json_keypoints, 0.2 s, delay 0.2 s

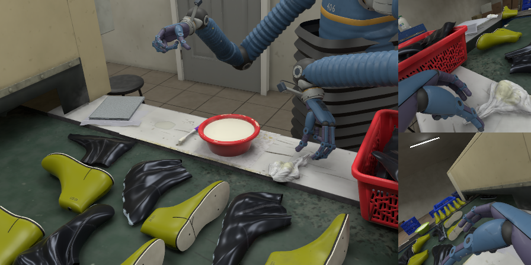R 707 60 1027, 12 95 -28, 99 -11 5, 65, tips 15 -3 144, 24 78 142, 6 78 142, -9 31 70. L 408 479 799, 36 17 -91, 39 -92 -2, 50, tips 15 -9 144, 23 -74 142, 7 -74 142, -9 -32 71. Camera 887 1419 1452, -15 -86 -49, -97 21 -7
{"right": {"points": [692.8, -54.8, 1060.1, 664.6, 64.2, 1024.6, 749.4, 55.0, 1029.3], "thumb": [15.1, -2.5, 143.8], "index": [23.9, 77.8, 142.3], "middle": [5.9, 77.9, 142.2], "ring": [-8.7, 31.2, 70.4]}, "left": {"points": [363.8, 457.6, 908.9, 421.2, 446.3, 798.4, 393.8, 510.8, 799.8], "thumb": [14.9, -8.6, 144.0], "index": [23.4, -73.5, 142.1], "middle": [6.6, -73.7, 142.3], "ring": [-8.7, -31.5, 70.5]}}

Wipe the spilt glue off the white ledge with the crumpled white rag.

{"right": {"points": [671.3, 51.2, 1062.6, 650.3, 164.3, 1013.5, 720.6, 157.2, 1018.2], "thumb": [15.2, 6.7, 143.8], "index": [23.9, 72.1, 142.3], "middle": [5.9, 72.1, 142.1], "ring": [-8.7, 31.1, 70.3]}, "left": {"points": [390.7, 485.9, 967.8, 448.4, 469.5, 858.2, 426.1, 536.1, 858.9], "thumb": [15.2, -8.6, 144.2], "index": [23.4, -73.6, 142.1], "middle": [6.6, -74.1, 142.4], "ring": [-8.7, -31.6, 70.5]}}
